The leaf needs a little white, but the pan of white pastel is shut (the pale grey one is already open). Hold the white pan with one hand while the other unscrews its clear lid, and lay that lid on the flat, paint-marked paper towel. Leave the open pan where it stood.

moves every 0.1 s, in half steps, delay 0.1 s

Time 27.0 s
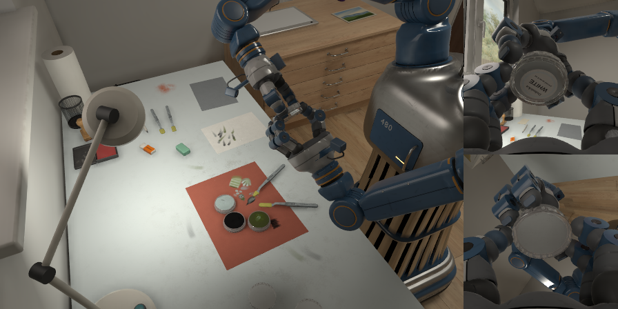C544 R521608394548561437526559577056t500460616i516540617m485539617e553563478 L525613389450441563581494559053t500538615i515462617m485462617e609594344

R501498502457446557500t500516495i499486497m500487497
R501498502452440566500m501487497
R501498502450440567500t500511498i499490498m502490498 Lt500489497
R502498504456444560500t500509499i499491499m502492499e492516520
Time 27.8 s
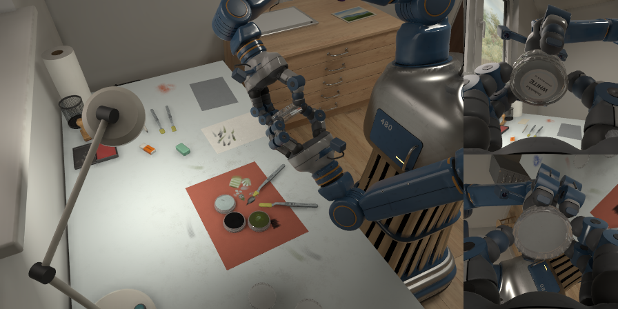C544 R521607395546561436441575529055t500461616i516539618m484538617e551566483 L525613389450441563581494559053t500538615i515463617m485462617e609594344

Rt500508498
hold
R501498502t500507498i499493498
R495488512m501494498
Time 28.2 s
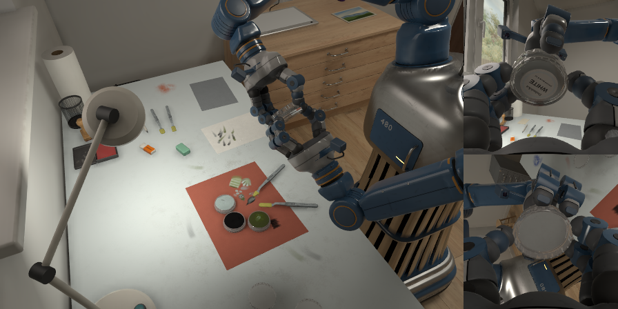C544 R521607395547561436441575529055t500461616i516539618m485538618e551566483 L525613389450441563581494559053t500538615i515463617m485462617e609594344

R484480526m501494499
R475480544500498504500t500508499i499493499m501493499
R471490559504492507500t500510498i499492499m502492499
R473516571507484514500i499491498
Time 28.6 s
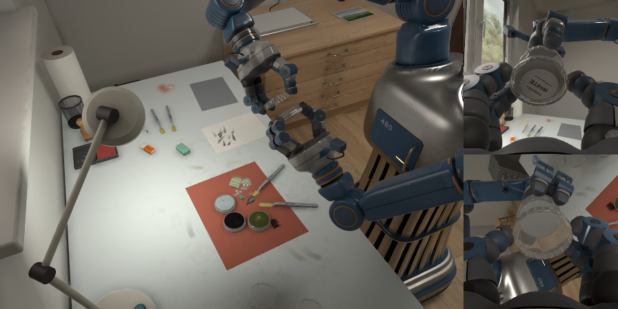C544 R516604404546563438438573528055t500461616i516539617m485538617e551565486 L525613389450441563581494559053t500538615i515463617m485462617e609594344

R476544579510478520500
R480560581511474523500i498491498
R481568580512474525500
R484568577512474525500t500509498i498492499m501493499
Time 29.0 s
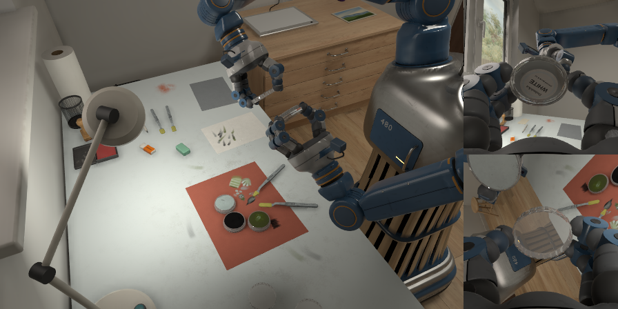C544 R511616421545575452422559521055t500461616i516539617m485538618e550567490 L525613389450441563581494559053t500538615i515463617m485462617e609594344

R484568577512474525500
R484568577512474525500i498493499
R483568579512474525500e499506534
R483568579512474525500t500508498
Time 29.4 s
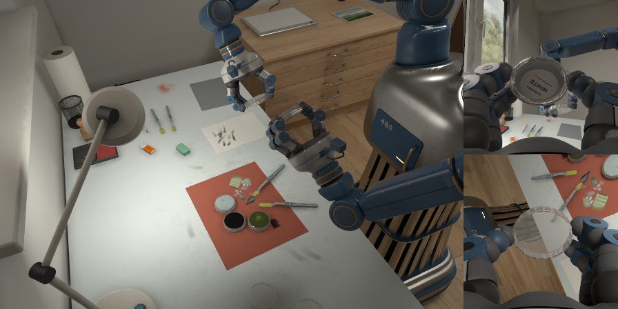C544 R507631438537587467410542508055t500461616i516539617m485538618e550567497 L525613389450441563581494559053t500538615i515463617m485462617e609594344

R484568577512474525500m502493498
R484568577512474525500
R484568577512474525500
R484568577512474525500
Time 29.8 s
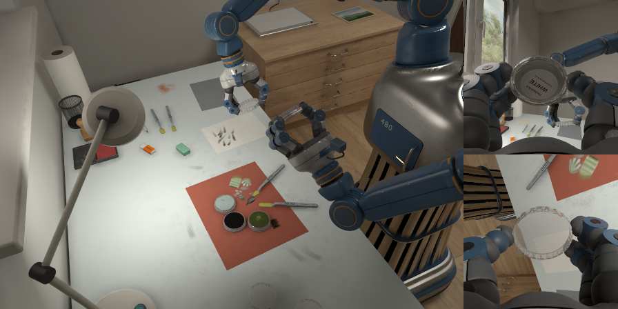C544 R503646455525595482403524492055t500461616i516539617m485538617e551568504 L525613389450441563581494559053t500538615i515463617m485462617e609594344

R485568579512474525500
R485568579511474526500t500510498i498492499
R485568574510476524500e503512534
R486568567511478522500m502492499
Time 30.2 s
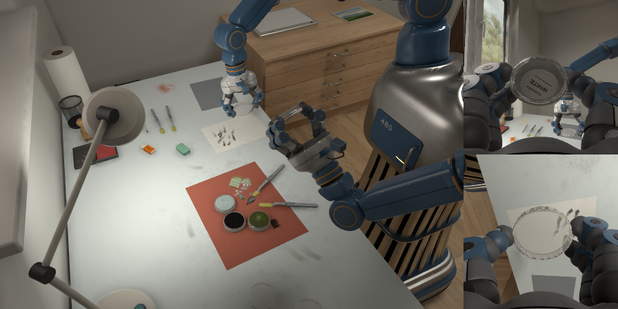C544 R500662472509599493404507475055t500461616i516539618m485538617e552569511 L525613389450441563581494559053t500538615i515463617m485462617e609594344

R488570557509482518500i498491498
R492568542507486514500t500509498
R495566527504490509500
R498560514503496505500
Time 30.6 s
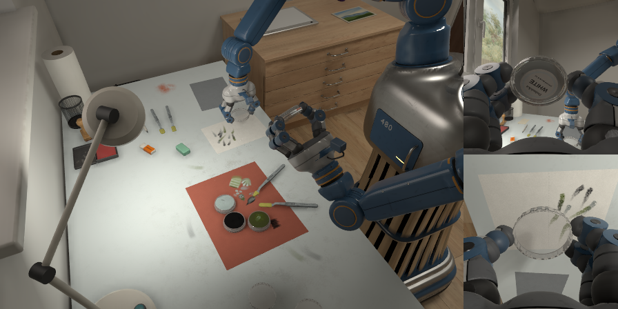C544 R498677481499600499407499464055t500461616i516539617m485538617e551575513 L525613389450441563581494559053t500538615i515463617m485462617e609594344

R500556504
R500546500t500508498i498492498m502493498
R500538500
R500528500i498493499
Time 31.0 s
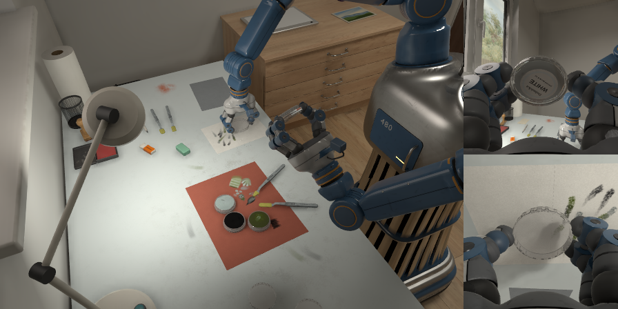C544 R498688482498600499407498464055t500461616i516539617m485538617e549582511 L525613389450441563581494559053t500538615i515463617m485462617e609594344

R502520499t500509498
Rt500510498i498492499m502493499
Ri498491498
hold
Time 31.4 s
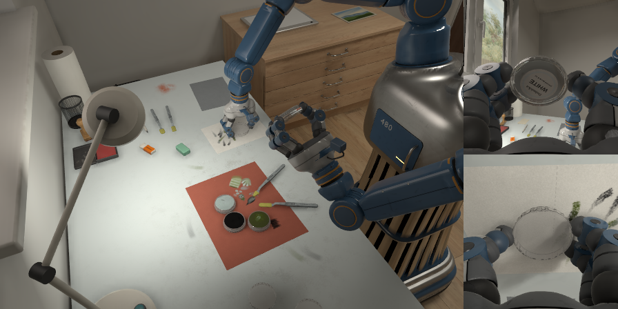C544 R498691482498600499407498464055t500461616i516539617m485538617e548584511 L525613389450441563581494559053t500538615i515463617m485462617e609594344

hold
Rt500505499i499496499m501496499
Rt500499500i500500501m500499500
Ri500501500m500501500
Rt500498500i500502500m500502500
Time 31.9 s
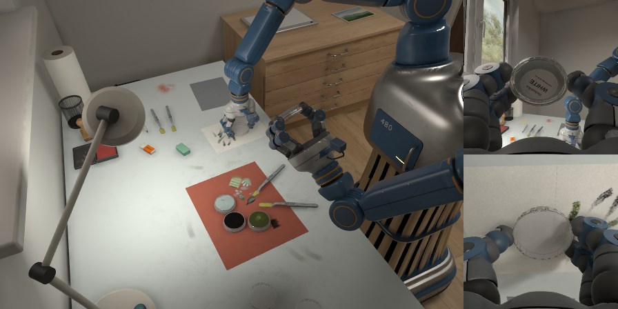C544 R498690482498600499407498464057t500460616i516540618m484539617e548584511 L525613389450441563581494559053t500538615i515463617m485462617e609594344

Rt500498500i500502500m500503500
Rt500497500i500503500m500503500
Rt500492500i500507500m500508500
Ri499506500m500506500
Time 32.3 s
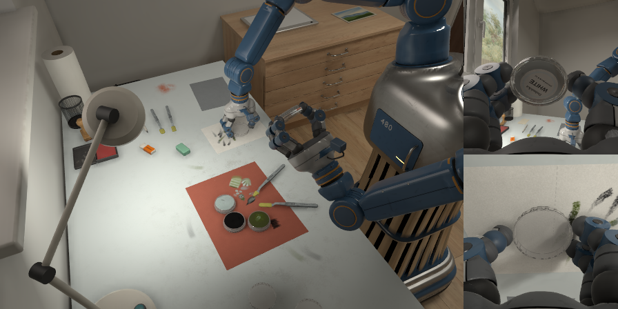C544 R498690482498600499407498464062t500458616i516542618m484542617e548584511 L525613389450441563581494559053t500538615i515463617m485462617e609594344

hold
hold
hold
Lt500488497i498510498m502510498
hold
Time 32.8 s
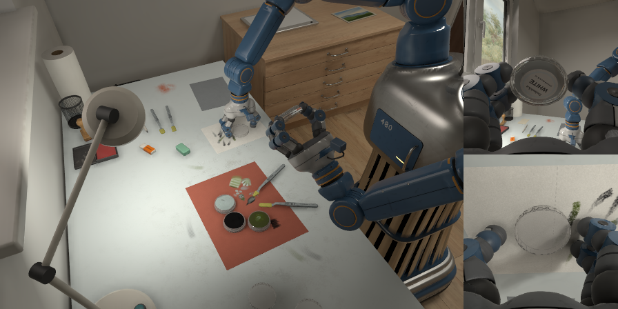C544 R498690482498600499407498464073t500451616i515547618m484547617e548584511 L525613389450441563581494559053t500538615i515463617m485462617e609594344

hold
R500498500
hold
R500486500
R501464502e506478513
R502440499
R502420499
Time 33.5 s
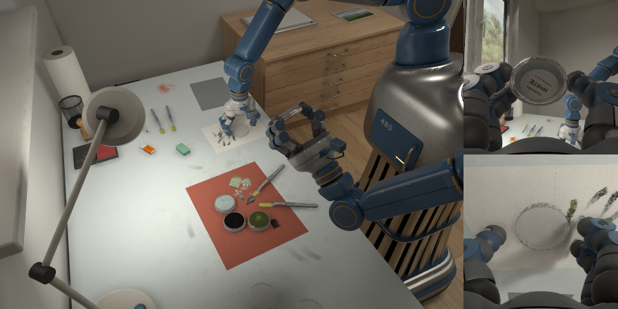C544 R498685482498600499407498464073t500451616i515547618m484547617e550579513 L525613389450441563581494559053t500538615i515463617m485462617e609594344

R504408489495506498500
R507406474487516495500
R511420463483522493500
R512438456480526492500
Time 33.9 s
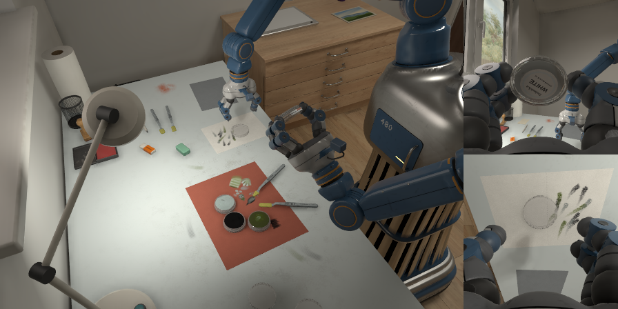C544 R499666478500600493404498471073t500451616i515547618m484547617e554567515 L525613389450441563581494559053t500538615i515463617m485462617e609594344

R513450454478528491500
R513454454476528492500
R513456454478526491500
R513458454478526491500e511492517
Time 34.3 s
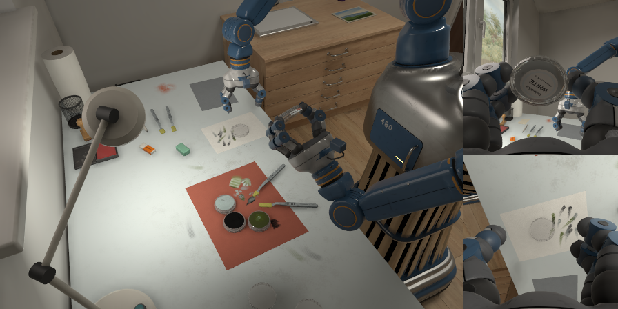C544 R501655468503597477400501492073t500451616i515547618m484547617e556562517 L525613389450441563581494559053t500538615i515463617m485462617e609594344

R513458454479528493500
R513458454479528493500
R515456453476528492500
R515458453476528492500
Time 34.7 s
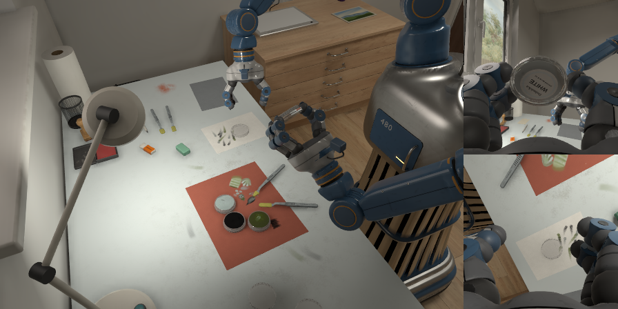C544 R504645458502592461401507512073t500451616i515547618m484547617e559559520 L525613389450441563581494559053t500538615i515463617m485462617e609594344

R513458454479528493500
R513458454479528493500
R515456453478526491500
R515456453478526491500
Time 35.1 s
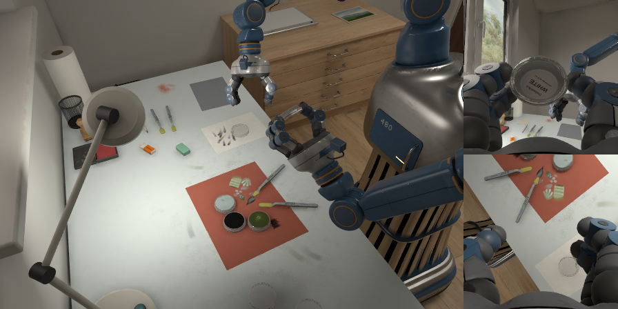C544 R507638449498585447406515529073t500451616i515547618m484547617e561556521 L525613389450441563581494559053t500538615i515463617m485462617e609594344

R513458454477528494500
R513458454477528494500
R515456453478528491500
R515456453478528491500
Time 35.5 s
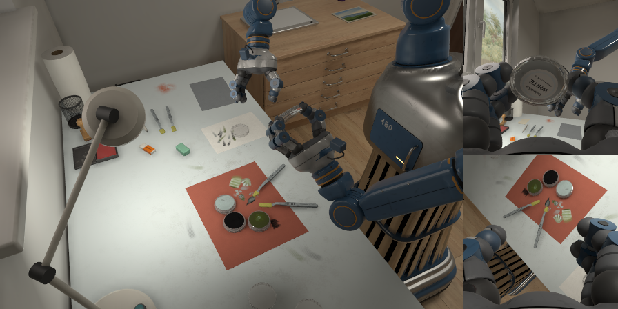C544 R510627437489574434416529546073t500451616i515547618m484547617e565551522 L525613389450441563581494559053t500538615i515463617m485462617e609594344

R515458453479526493500
R513458454479526493500
R515456453477528494500
R515456453477528494500
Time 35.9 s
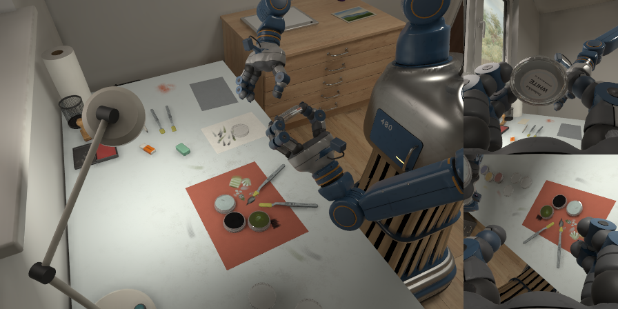C544 R513618426479563426429542556073t500451616i515547618m484547617e567547521 L525613389450441563581494559053t500538615i515463617m485462617e609594344

R515458453478528491500
R514458451478528491500
R513460454479526493500
R514460455479526494500
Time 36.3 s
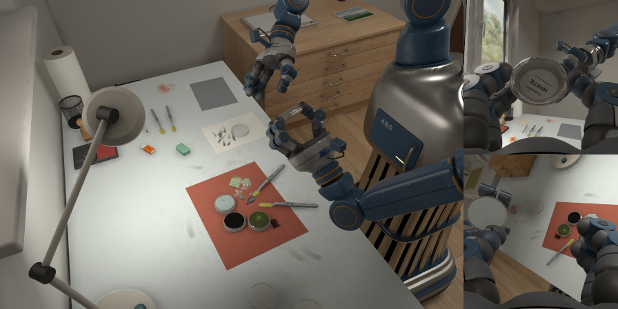C544 R515610417467554422443555561073t500451616i515547618m484547617e568544518 L525613389450441563581494559053t500538615i515463617m485462617e609594344

R515466453481524494500
R516476450483522493500
R517492447487516495500e487498460
R517506449490510498500
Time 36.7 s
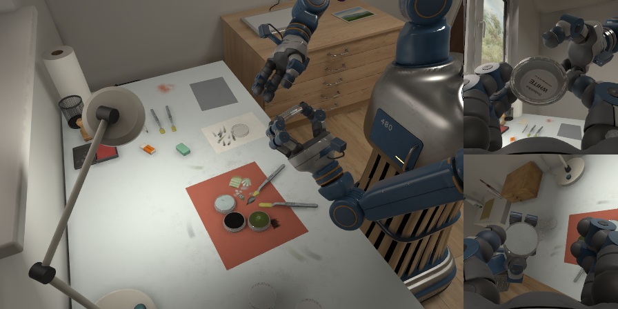C544 R519603405455544422459567562073t500451616i515547618m484547617e567542510 L525613389450441563581494559053t500538615i515463617m485462617e609594344

R516516455495506498500
R514522464
R509520473
R506514481
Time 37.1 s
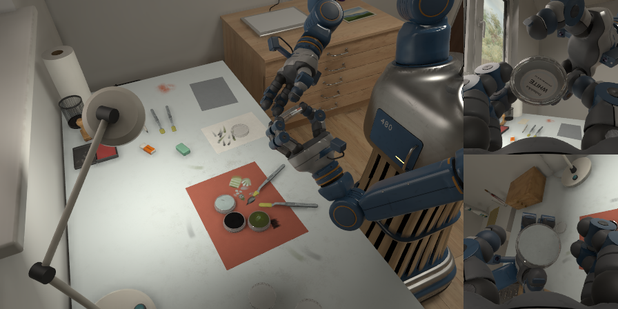C544 R522606396452542423462570561073t500451616i515547618m484547617e563545503 L525613389450441563581494559053t500538615i515463617m485462617e609594344

R505508488
hold
hold
hold
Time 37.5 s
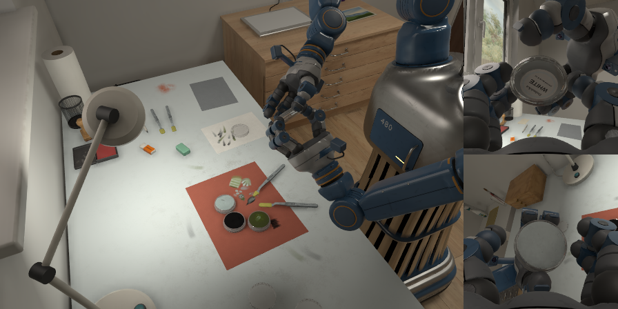C544 R523608394452542423462570561073t500451616i515547618m484547617e562546501 L525613389450441563581494559053t500538615i515463617m485462617e609594344

R502500499t500506500i500495500m500494500
Rt500512500i500489500m500489500
Rt500512500i500488500m500488500
Rt500508500i500492500m500493500
Rt500503499i500498499m500497499
